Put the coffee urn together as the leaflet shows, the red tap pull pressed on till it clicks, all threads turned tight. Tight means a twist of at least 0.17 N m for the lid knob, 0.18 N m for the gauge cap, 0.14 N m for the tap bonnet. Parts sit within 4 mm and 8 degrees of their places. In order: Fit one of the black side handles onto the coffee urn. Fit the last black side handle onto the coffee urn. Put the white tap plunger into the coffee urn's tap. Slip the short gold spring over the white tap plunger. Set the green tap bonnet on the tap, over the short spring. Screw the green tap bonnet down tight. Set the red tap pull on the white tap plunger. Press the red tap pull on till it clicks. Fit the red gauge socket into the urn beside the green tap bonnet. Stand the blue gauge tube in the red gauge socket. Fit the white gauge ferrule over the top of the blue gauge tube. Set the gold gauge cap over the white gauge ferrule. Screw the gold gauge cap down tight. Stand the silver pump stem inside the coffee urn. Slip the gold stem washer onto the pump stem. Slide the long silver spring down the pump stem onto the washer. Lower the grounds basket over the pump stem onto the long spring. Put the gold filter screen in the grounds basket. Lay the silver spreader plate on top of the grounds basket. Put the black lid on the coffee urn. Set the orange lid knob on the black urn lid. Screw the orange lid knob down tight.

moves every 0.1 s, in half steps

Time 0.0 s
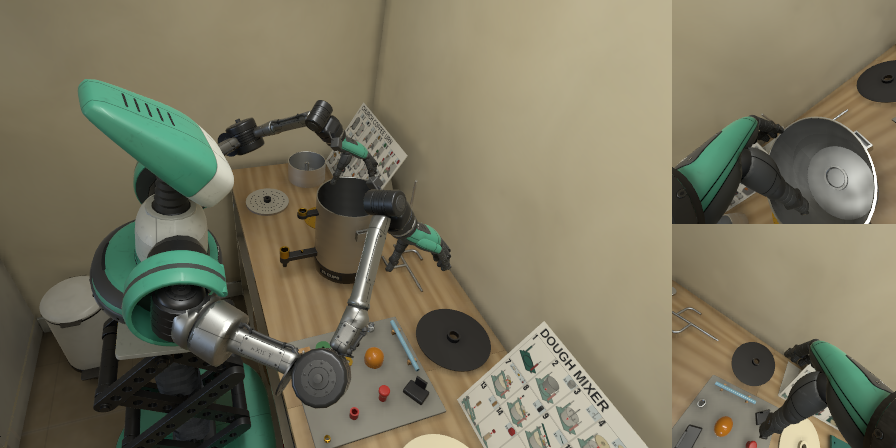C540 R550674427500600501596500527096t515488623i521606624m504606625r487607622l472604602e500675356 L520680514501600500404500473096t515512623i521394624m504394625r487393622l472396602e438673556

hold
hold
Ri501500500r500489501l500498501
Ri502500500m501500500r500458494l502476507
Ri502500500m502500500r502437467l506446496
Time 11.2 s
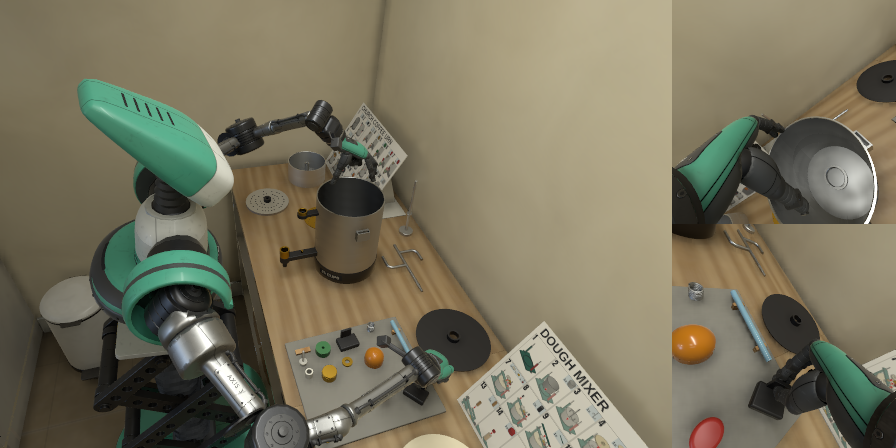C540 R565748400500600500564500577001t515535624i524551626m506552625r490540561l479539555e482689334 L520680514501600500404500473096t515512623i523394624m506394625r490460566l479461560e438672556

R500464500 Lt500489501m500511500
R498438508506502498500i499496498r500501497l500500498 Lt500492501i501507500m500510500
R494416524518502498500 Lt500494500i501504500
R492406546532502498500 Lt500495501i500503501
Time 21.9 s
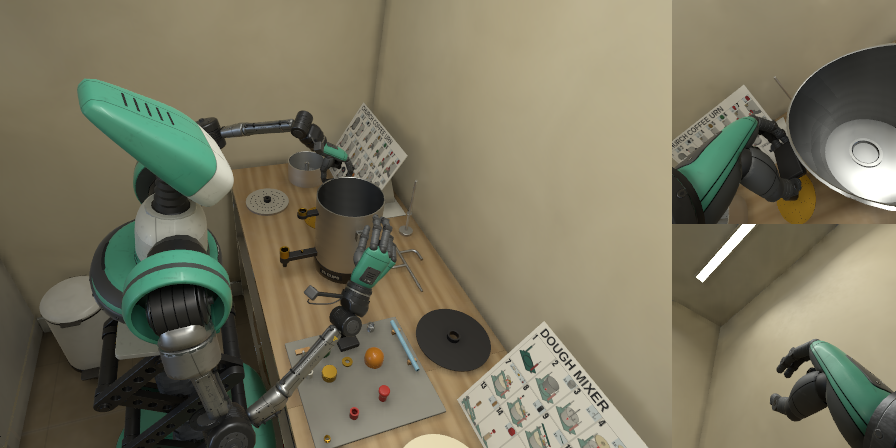C540 R526663444509474596544415473032t515524624i524570626m507571626r490540566l478539560e454733358 L509700542504600494405501468053t515488625i524420625m506420626r490457556l478458551e407678564

R498544490466486486500 L500500498t500501500i500498500m500498500
R496550490458484484500e535432414 L500498498t500501500i500498500m500498500
R496554492454482482500 L500494500t500502500i500497500m500497500
R494558492452482480500 L498476502t500506500i500494500m500494500r500502504l500501503
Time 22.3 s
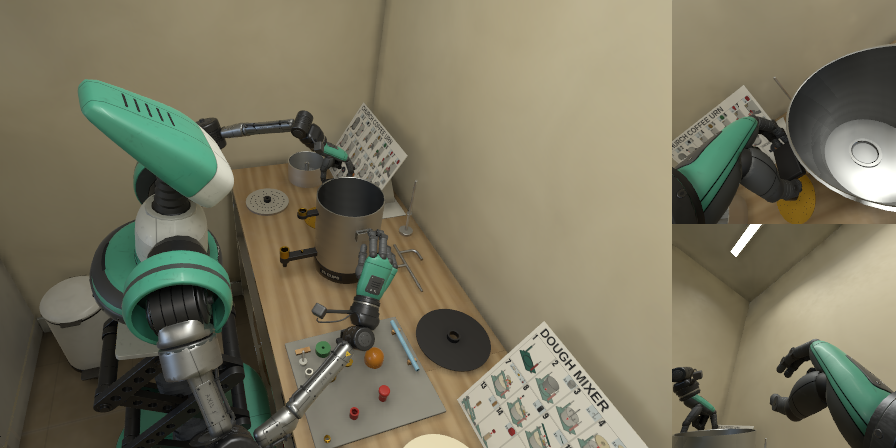C540 R525673443499499600537407499032t515523624i524570626m507571626r490540566l478539560e460720341 L509700542503600494405501468057t515490625i524418625m506418626r490457556l478458551e407678564

R494556492452480480500 L498452504t500505500r500501503
R494556492452480480500 L496426504t500503500r500502507l501502506e520486500
R494556492454482482500 L498412504r500501504e528484500
R494558492454482480500 L498418500r500500504l500500503
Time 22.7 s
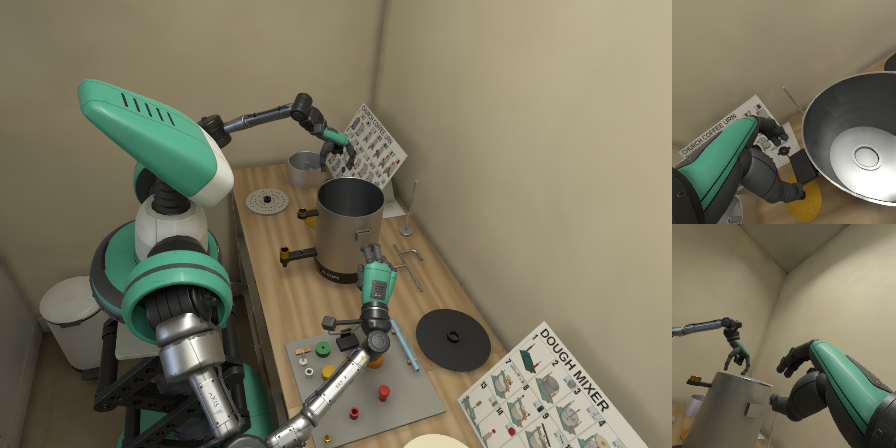C540 R523688441487535593520409537032t515523624i524570626m507571626r490540566l478539560e467704331 L509685543504600494405502468066t515494625i524413625m506413626r490459562l479461557e411676564

R494558494452482480500 L500438498r500500502l500500502
R494556496452480480500 L502464498t500499500r500500502
R492558496452482482500 L500486500
R490558496452482482500 Lr500501501l501500501
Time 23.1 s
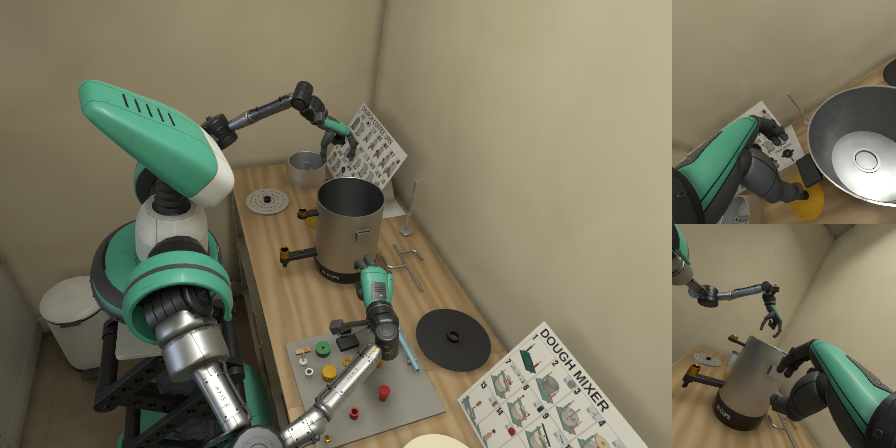C540 R522699440483562577504423563032t515523624i524570626m507571626r490540566l478539560e473695330 L509679542503600494405501468066t515494625i524413625m506413626r490459565l478461559e416675563

R490558498452482480500 Lr500501501
R492558498452480480500 L500500500r500501501
R492556500454480480500 Lr500500501
R492556500454482480500
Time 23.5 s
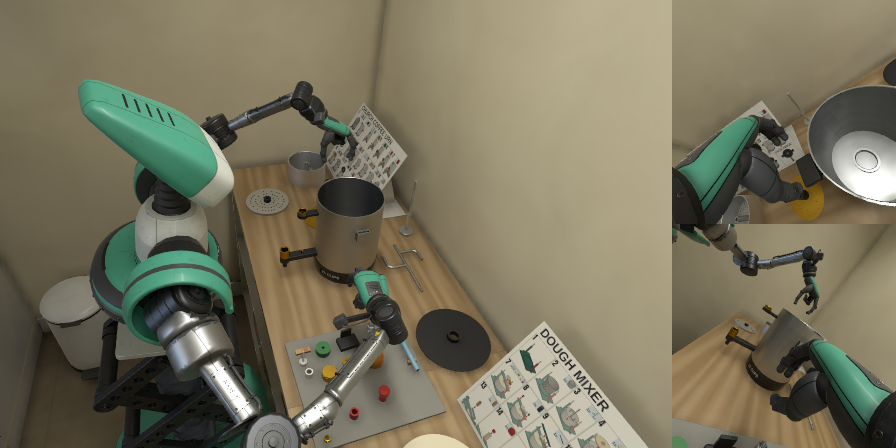C540 R521714438486587547484451586032t515523624i524570626m507571626r490540566l478539560e479691333 L509679542503600494405501468066t515494625i524413625m506413626r490460566l479461560e415675563

R490556500452482480500
R490554500452482480500
R490554502454482480500
R492560502456484482500
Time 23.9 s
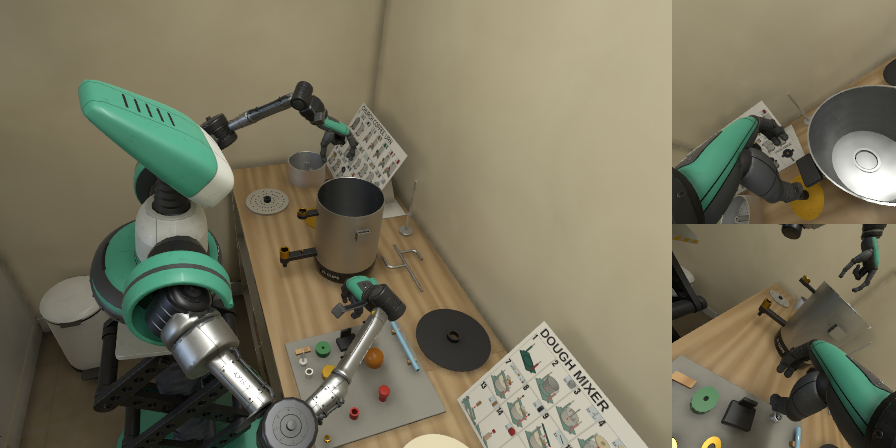C540 R519726437495599515468484594032t515523624i524570626m507571626r490540566l478539560e486690339 L509679542503600494405501468066t515494625i524413625m506413626r490460566l479461560e416675563

R494566502462486484500
R496564500476490490500
R496554500
R498534500
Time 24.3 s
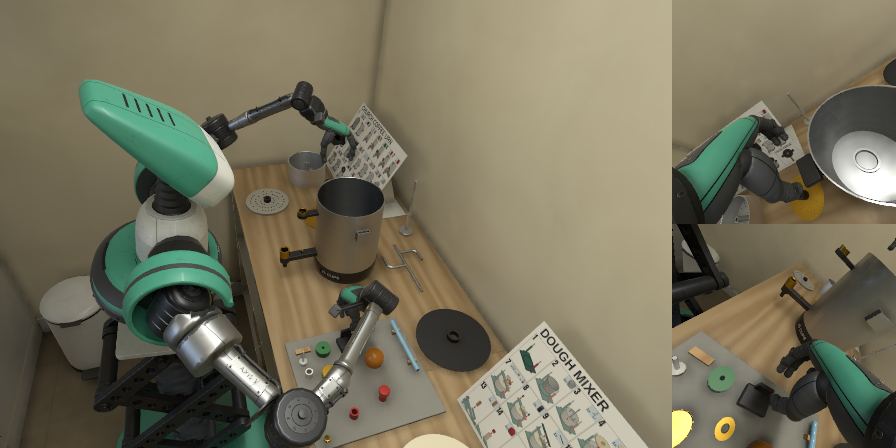C540 R519737437500600500463500593032t515523624i524570626m507571626r490540566l478539560e489692344 L509679542503600494405501468066t515494625i524413625m506413626r490460566l479461560e416675563

R498512500500500500500
hold
hold
hold
hold
